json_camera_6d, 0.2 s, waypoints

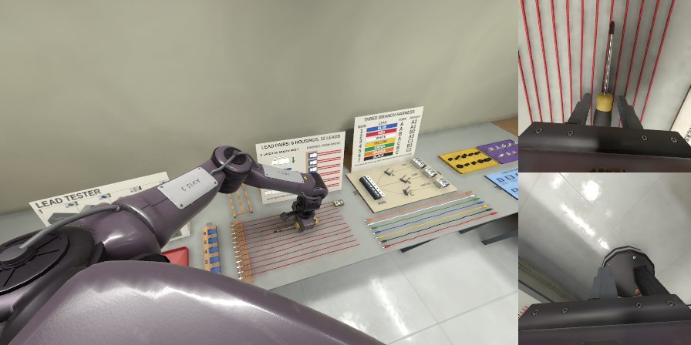R 446 504 360, 0 63 78, -46 69 -56, 0. L 174 230 762, 0 64 77, -25 -75 62, 44. Base. Head 20 50. Camera 756, 0 -64 -77
{"right": {"position": [0.446, 0.504, 0.360], "rotation": [0.890, 0.355, -0.288, -0.456, 0.692, -0.559], "gripper": 0.000}, "left": {"position": [0.174, 0.230, 0.762], "rotation": [-0.968, 0.196, -0.157, -0.251, -0.745, 0.618], "gripper": 0.044}, "base": [0.000, 0.000, 0.000], "head": [0.352, 0.879]}

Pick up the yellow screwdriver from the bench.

{"right": {"position": [0.446, 0.504, 0.360], "rotation": [0.890, 0.354, -0.288, -0.456, 0.693, -0.558], "gripper": 0.000}, "left": {"position": [0.174, 0.234, 0.765], "rotation": [-0.968, 0.197, -0.155, -0.251, -0.746, 0.617], "gripper": 0.044}, "base": [0.000, 0.000, 0.000], "head": [0.351, 0.879]}
